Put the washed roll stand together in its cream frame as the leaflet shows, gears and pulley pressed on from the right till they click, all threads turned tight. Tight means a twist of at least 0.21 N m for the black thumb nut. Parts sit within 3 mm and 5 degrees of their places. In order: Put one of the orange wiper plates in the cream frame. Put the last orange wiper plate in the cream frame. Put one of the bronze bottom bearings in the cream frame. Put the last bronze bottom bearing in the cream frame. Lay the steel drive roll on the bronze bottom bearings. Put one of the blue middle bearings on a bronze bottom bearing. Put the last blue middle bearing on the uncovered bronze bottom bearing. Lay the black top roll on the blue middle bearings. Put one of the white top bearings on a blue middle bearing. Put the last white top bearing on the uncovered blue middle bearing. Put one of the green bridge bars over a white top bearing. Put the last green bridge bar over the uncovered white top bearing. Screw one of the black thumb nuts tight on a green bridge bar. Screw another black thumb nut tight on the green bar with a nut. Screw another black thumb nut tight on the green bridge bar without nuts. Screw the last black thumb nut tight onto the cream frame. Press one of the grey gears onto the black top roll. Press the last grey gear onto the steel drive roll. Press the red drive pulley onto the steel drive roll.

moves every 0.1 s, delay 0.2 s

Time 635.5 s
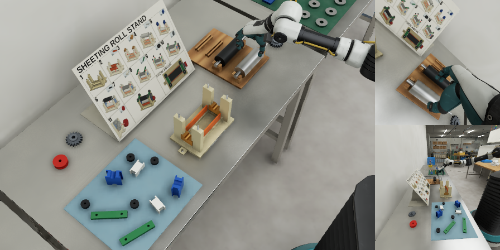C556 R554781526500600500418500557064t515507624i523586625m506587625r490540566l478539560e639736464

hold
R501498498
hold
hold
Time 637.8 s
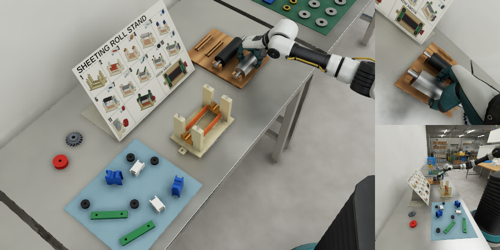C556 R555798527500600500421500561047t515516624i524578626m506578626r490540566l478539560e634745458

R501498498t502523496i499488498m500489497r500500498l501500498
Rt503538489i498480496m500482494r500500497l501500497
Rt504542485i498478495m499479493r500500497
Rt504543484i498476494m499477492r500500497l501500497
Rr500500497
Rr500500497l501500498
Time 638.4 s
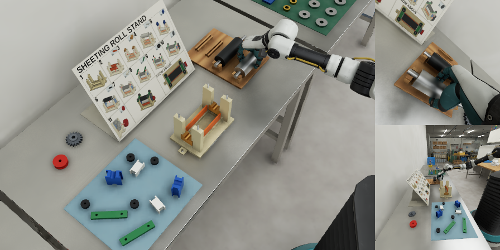C556 R555799527500600500421500561043t515519624i523576625m506576625r490540563l479539557e634745458

Rr500500497l500500498
hold
Rr500501497l500500498
hold
R500497499
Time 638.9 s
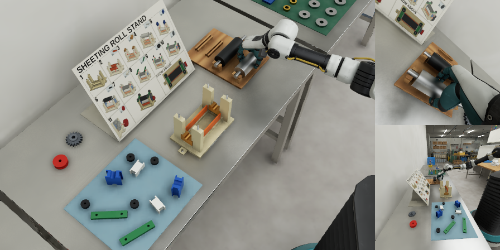C556 R555799527500600500421500561042t515519624i524576625m506576625r490540558l479539553e634745458

Rr499501499l500501499
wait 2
R500495498r500501499l500501499
R500493498
R500492499
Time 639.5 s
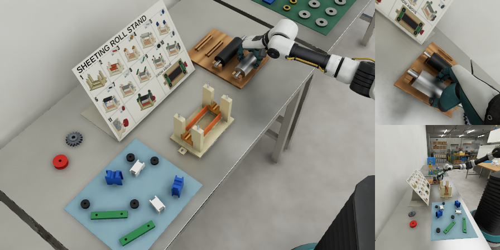C556 R555799527500600500421500561042t515519624i524576625m506576625r490541557l478540552e634745458

R501489499r500502499l500501500
R501485498
R501479498
R501473498
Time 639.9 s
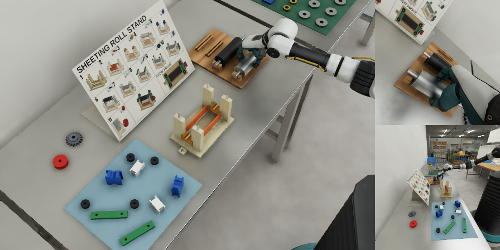C556 R555797528500600500421501561043t515519625i524576625m506576625r490543556l478542551e635744459

R502464499
R501465499
R502470500
R502477505
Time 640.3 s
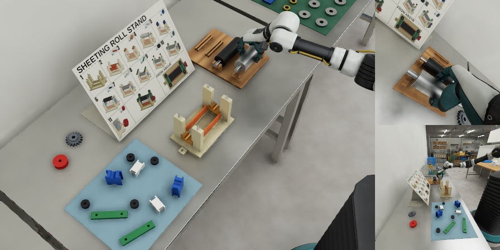C556 R555787528500600500421500561043t515519625i524576625m506576625r490543556l478542551e638739462

R504480513
R505483520
R505486523
R505487520
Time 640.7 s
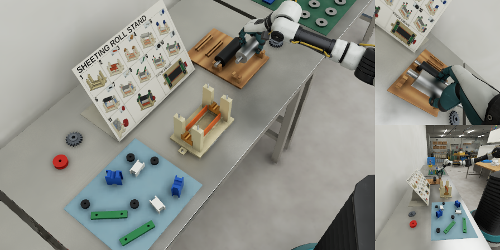C556 R555781533500600500421500561043t515518625i524576625m506576625r490543556l478542551e634736463

R504489513
R503491506
hold
hold
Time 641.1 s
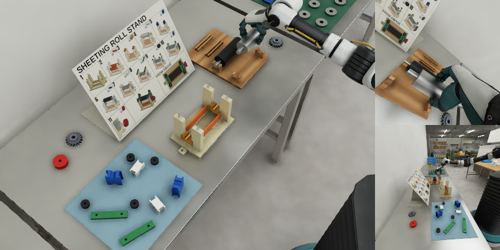C556 R556779540500600499421501561043t515518625i524576625m506576625r490543556l478542551e626734463

hold
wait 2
R502493496
R503493495
hold
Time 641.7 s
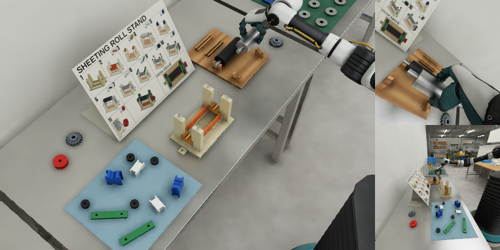C556 R556779540500600500421500561043t515518625i524576625m506576625r490543556l478542551e626735462

hold
hold
B500501501
B505508511
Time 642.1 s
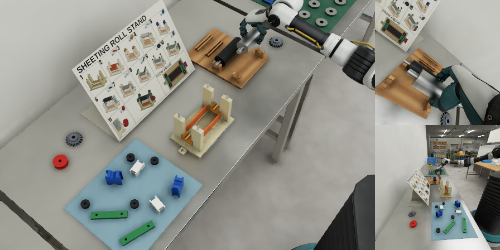C556 R556779540500600500421500561043t515518625i524576625m506576625r490543556l478542551e627735463

B512520528
B518532543
Rt506543483 B520537550
B519534545
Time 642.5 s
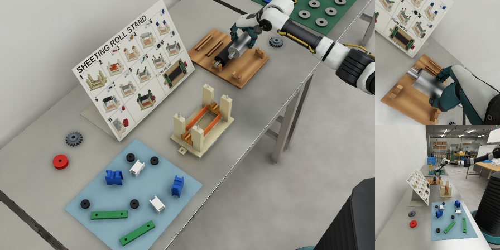C556 R538780527500600499416500555043t514518625i524576625m506576625r490543556l478542551e614735454

R505494498 B513523531
hold
R511496508
hold
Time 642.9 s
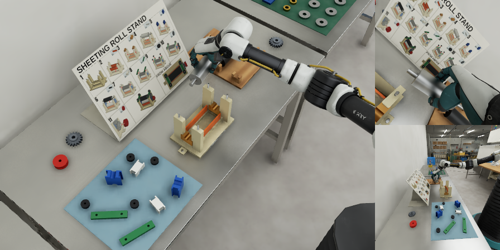C556 R511778502501600501411501546043t518519625i524577625m506576625r490543556l478542551e596734441

hold
hold
R497491491
hold
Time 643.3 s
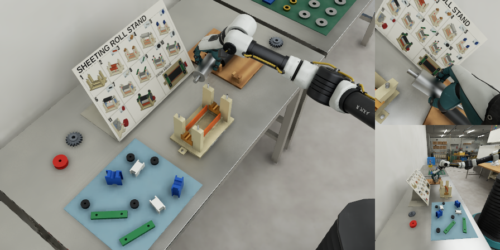C556 R514779506500600499412500547043t517519625i524576625m506576625r490543556l478542551e596735442

Rt502542483
hold
hold
hold
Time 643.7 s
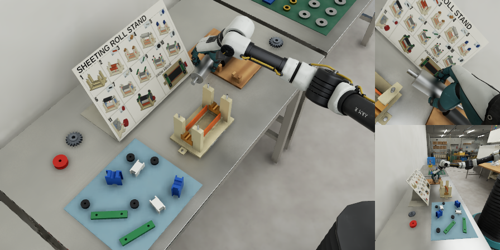C556 R513779506500600500412500547043t516519624i524576625m506576625r490543556l478542551e596735441

R502488496
R502483495500501500500
R502474494500502500500
R502469490500503500500
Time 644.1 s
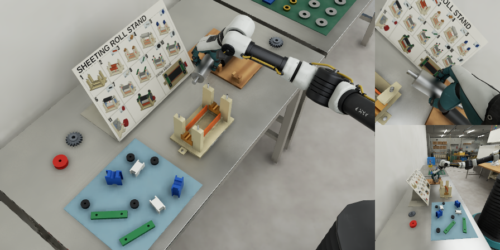C556 R513777505500600500412501547043t515519624i524576625m506576625r490543556l478542551e597734442

R502467481501503500500
R501471471500503500500
R500476459500504500500
R498480450500504501500
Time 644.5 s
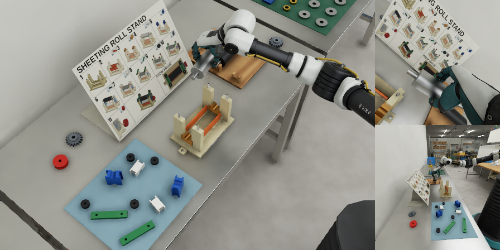C556 R513768499501600500414501551043t515519624i524576625m506576625r490543556l478542551e604731446

R498483444500504500500
R497483443499504500500
R497484446499504500500
R498485452499504500500
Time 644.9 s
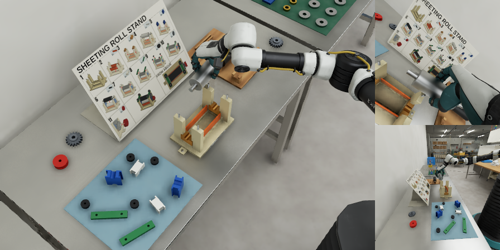C556 R512762478501600500417500556043t515519624i524576625m506576625r490543556l478542551e612725450

R499487461500503500500
R499489469500502500500
R499495477500502500500
R500501484
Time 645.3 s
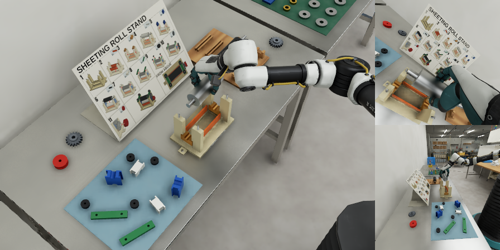C556 R511759462500600500420500560043t515519624i524576625m506576625r490543556l478542551e610732447

R500510491500501500500
R501514497500501500500
R501515499
R501510499
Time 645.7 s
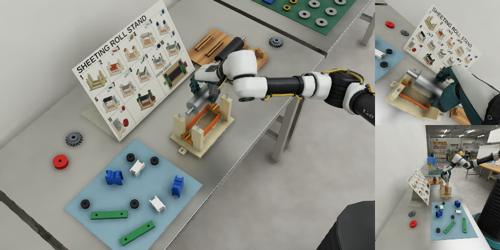C556 R511764458500600500421500561043t515519624i524576625m506576625r490543556l478542551e609739443

R501504498
R501498498
hold
hold
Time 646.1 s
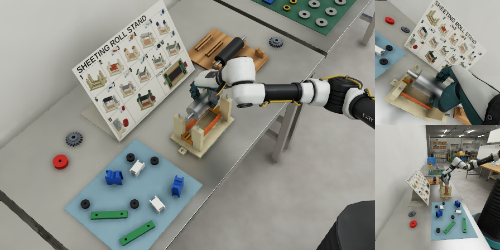C556 R511769458501600500421501561043t515519624i524576625m506576625r490543556l478542551e609742442

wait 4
R501494499
R500495499
hold
hold
R501494499
hold
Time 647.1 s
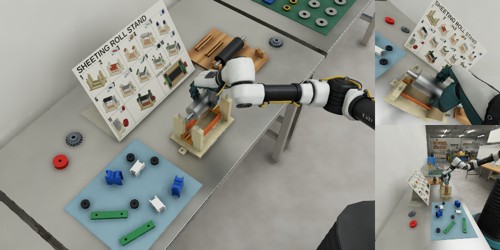C556 R511769458501600500421501561043t515519624i524576625m506576625r490543556l478542551e609743441

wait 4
R501498499501500500500
R500503498502500499500
R499510498503501498500
R499514497503501498500
R500518498
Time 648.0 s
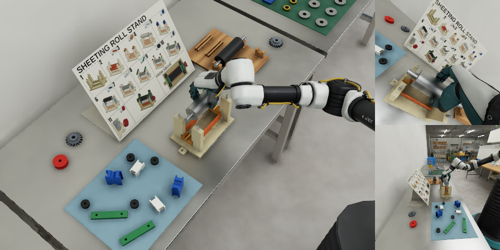C556 R510771458501600501421500561043t515519624i524576625m506576625r490543556l478542551e607747438

R501520499
R502522499501500499500
R502521498
R501517498501500500500
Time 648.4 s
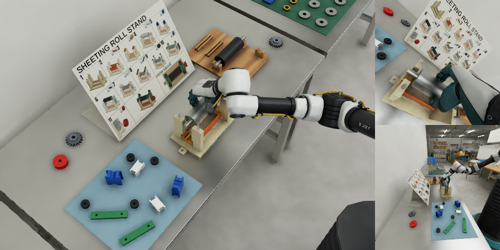C556 R510781458503600503422500562043t515519624i524576625m506576625r490543556l478542551e607754433

R501511498
R500503497
R500498497
R500496498500500501500
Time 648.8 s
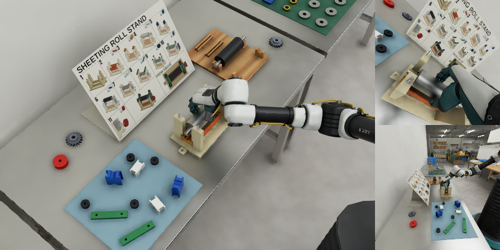C556 R510789458504600504422500562043t515519624i524576625m506576625r490543556l478542551e607757429

R501497498498500502500
R501499499
R501499500498500502500
hold
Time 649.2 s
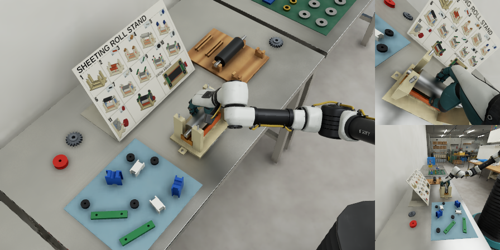C556 R510791458502600503422500562043t515519624i524576625m506576625r490543556l478542551e608757430

hold
hold
hold
R502497499t502523495i499488498m500488497
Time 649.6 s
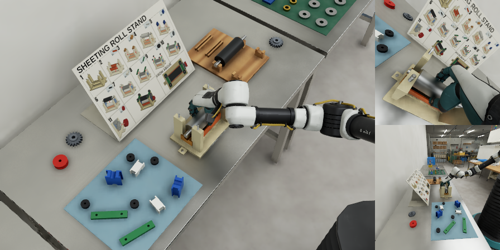C556 R510792458501600501422500562043t515519624i524576625m506576625r490543556l478542551e608757430

Rt499500500i500499500m500499500
Rt500498500i500502500m500502500
Rt500497500i500504500m500504500
Rt500488499i500511500m500511500r500499502l500499501
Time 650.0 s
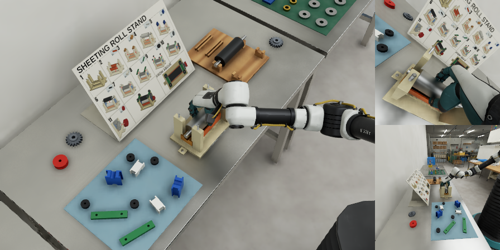C556 R510792458501600502422500562044t515517625i524576626m506576626r490543556l478542551e608757430

Rt500490500i500507500m500507500r500496504l501498505
Rt500495500i500503500r500499505l500499503
Rr500499503l501498503
R501494498t500502500m500499500r500501504l501498503
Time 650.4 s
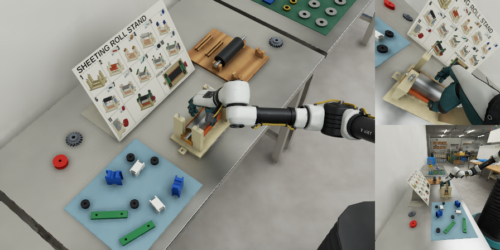C556 R510791458501600501422500562062t515508624i524585626m506585626r490541559l478540554e608757430

R501484498
R500472499r500501503
R500463500r500500502l500500501
R500458499l500500501
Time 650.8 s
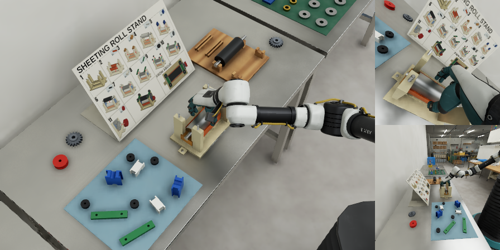C556 R510788458501600501422500562060t515509624i524584626m506584626r490541563l479538557e608755432

R501457499r500499501
R501462499r500499501l500501501
R501469499
R500479499r500499501l500501501
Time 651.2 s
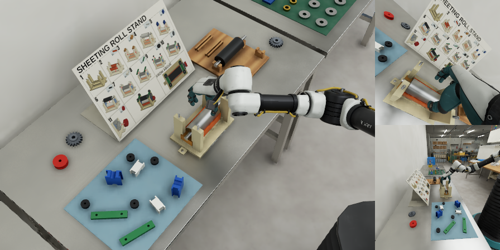C556 R510772458501600502422500562060t515509624i524584626m506584626r490541565l479538558e607746438

R500489499r500500501
hold
hold
hold
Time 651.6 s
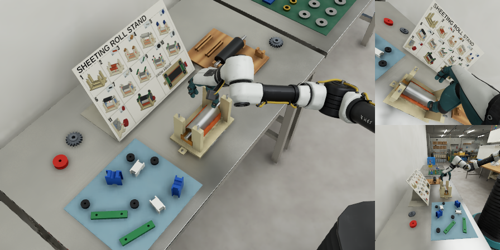C556 R510766458501600501422500562060t515509624i524584626m506584626r490540566l478539560e606744439

hold
hold
hold
R500499499
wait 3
Rt500499500i500501500
Rt500495501i499506501m500504500r500499505l501499501
Rt500487501i498513501m499511501r499501525l502497513
Rt500483499i498518499m498518500r497526549l499509538
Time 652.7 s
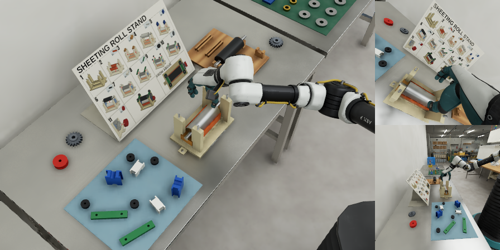C556 R510766458501600501422500562061t515509624i524585626m506584626r490540566l478539560e605744439

Rt500485498i498512498m498517499r496555549l493541546
Ri499507498r498563527l491562528
Rm499505499r500535506l495553504
Rr501518497
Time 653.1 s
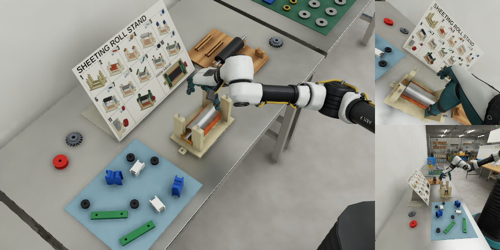C556 R510766458501600501422500562096t515490624i521603625m505603626r487578623l475562607e605744439

Rl500510495
hold
R500498495500499500500t500512501i500489501m500491500r500492500l500495503
R495499484501497500500t500516501i500485501m500487500r500488500l501493504
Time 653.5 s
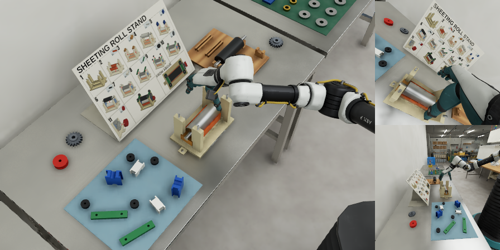C556 R510766458501600501422500562096t515488623i521605624m504606625r487606622l472603603e605744439

R490499470501495499500t500514500i500487500m500487500r500488500
R484500456502492499500t500511500i500489500m500488500r500488500l501490504
R481502448503491499500t500514500i500488500m500488500r500488500l500489503
R481507445503490499500t500514500i500488500m500488500r500488500l500489502
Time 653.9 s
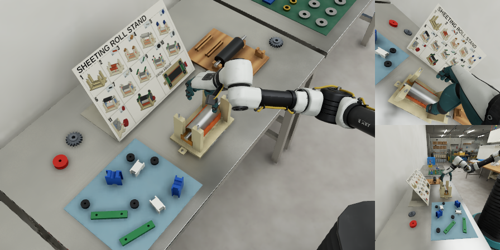C556 R507766450502600502419500558072t515504624i521590625m504593625r488593622l473596606e599753430

R482511446502490498500t500511500i500489500m500488500r500488500l500487500
R482514446502490498500t500502500i500495500m500493500r500494500l500490500
R482515447502490499500t500502500i500496500m500495500r500495500l500496500
R482516447503490499500t500499500m501500500r500496500l500498500
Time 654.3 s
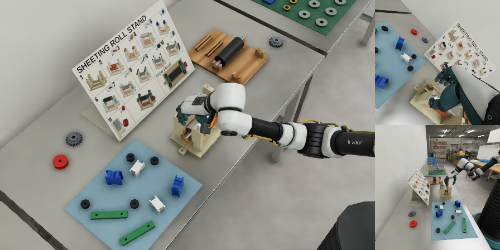C556 R500770429503600506411500546042t515519624i521575626m504577625r488578622l473579609e586766406

R482516449503491499500t501511499i500493499m500498500r500497500
R483516450502491499500t500501500i500499500m500499500
R486516456502492499500t501511498i500495499m500496499
R491519470501494500500t500497500i500503500m500499500
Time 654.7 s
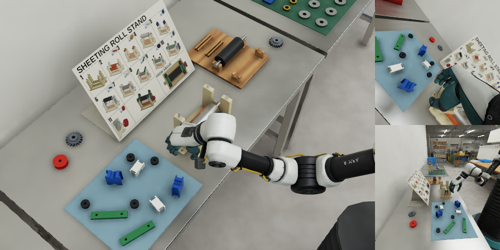C556 R493777408503599510406500534034t515523624i521570625m504575625r488574622l473576609e581770383

R495518485
R499512495500499500500t499494501
hold
hold
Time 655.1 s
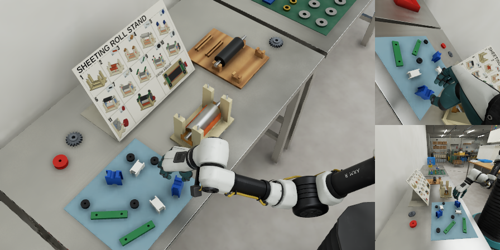C556 R489784398503599512404500527035t515523624i521572625m504573625r488574622l473576609e581771375

hold
hold
hold
hold
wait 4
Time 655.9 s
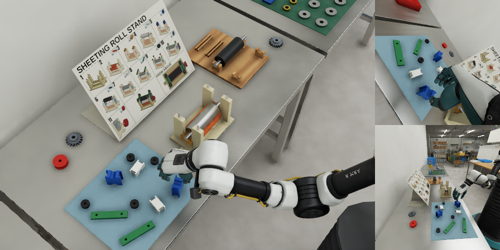C556 R489785398504599512404500527037t515521624i521572625m504573625r488574622l473576609e581771375

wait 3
R501508500
R501518501500501501500
R501525501
R501523500
R501520499
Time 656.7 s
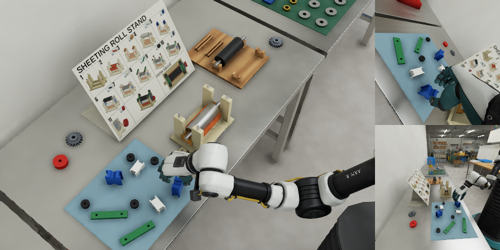C556 R489791398503599511404500528037t515521624i521572625m504573625r488574622l473576609e584773376

R501514498
R501507499
hold
hold
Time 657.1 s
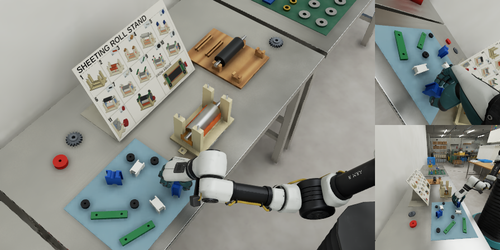C556 R489798398503599511404500528037t515521624i521572625m504573625r488574622l473576609e586774375

R501498499t500505500i500496500m500496500r500495500l500495500
hold
Rt500505500i500496500m500495500r500495500l500495500
Rt500504500i500496500m500496500r500495500l500495500
Rt500504500i500496500m500496500r500495500l500495500
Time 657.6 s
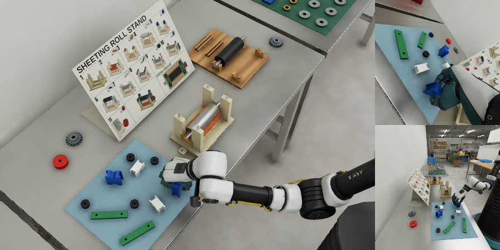C556 R489798398503599511404500528029t515525624i521569625m504569625r488569622l473571609e586774375

Rt500504500i500496500m500496500r500495500l500495500
Rt500499500i500496500m500495500r500495500l500495500
Rt500501500i500501500m499500500r500499500
Rt501511497i500497499m500499499r500498499
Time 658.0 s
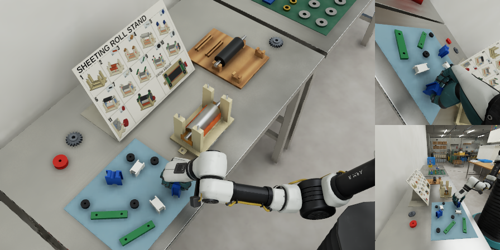C556 R489798398503599512404500528022t515528625i521565625m504565625r488564622l472565609e586774375

Rt502522493i500493497m500498498r500498499
Rt502526491i499487496m501493498r500497499
Ri499486496m500493498
Rt501523492r501496499
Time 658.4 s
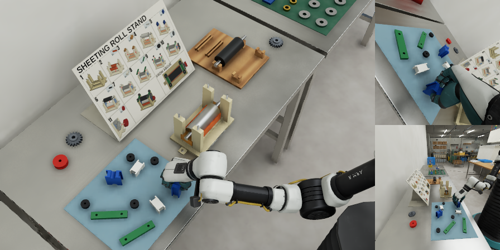C556 R489798398503599511404500528020t516530624i521566625m504565625r487563622l472563609e586774375

Rm500493497
hold
hold
R501486502501497499500
